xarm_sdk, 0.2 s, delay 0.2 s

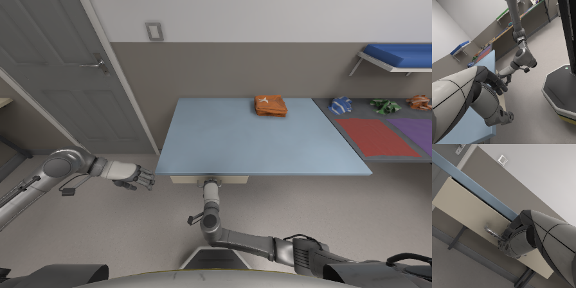R 469 36 679, 59 0 -81, 81 1 59, 0, tips 18 48 132, 23 57 134, 7 51 132, -11 56 129. L 381 292 852, 2 -18 -98, -9 98 -18, 50, tips 13 -18 134, 25 -84 135, 6 -84 135, -12 -84 131. Base. Head 0 48. Camera 131 2 1383, 67 0 -74, 0 -100 0
right.set_servo_cartesian([468.6, 35.8, 679.3, 143.9, 0.2, 90.3])
right.set_gripper_position(0)
right.move_thumb(18.3, 48.2, 132.2)
right.move_index(22.7, 57.1, 134.0)
right.move_middle(6.9, 50.5, 132.4)
right.move_ring(-10.8, 55.5, 128.8)
left.set_servo_cartesian([381.1, 291.5, 852.2, -169.6, 0.1, -175.0])
left.set_gripper_position(408)
left.move_thumb(13.2, -17.5, 133.9)
left.move_index(25.0, -83.6, 135.4)
left.move_middle(6.2, -83.6, 134.9)
left.move_ring(-11.7, -84.1, 131.2)
base.move(0.0, 0.0, 0.0)
head.move(-0.1, 48.0)

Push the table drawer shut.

right.set_servo_cartesian([478.9, 36.0, 683.4, 143.9, 0.1, 90.0])
right.move_thumb(24.9, 76.3, 114.9)
right.move_index(21.7, 43.1, 127.0)
right.move_middle(4.8, 46.5, 130.1)
right.move_ring(-10.8, 55.6, 129.3)
left.set_servo_cartesian([381.4, 291.7, 852.0, -169.5, 0.1, -175.0])
left.move_thumb(13.5, -17.6, 134.0)
left.move_ring(-11.6, -83.8, 131.5)
base.move(-0.1, 0.0, 0.0)
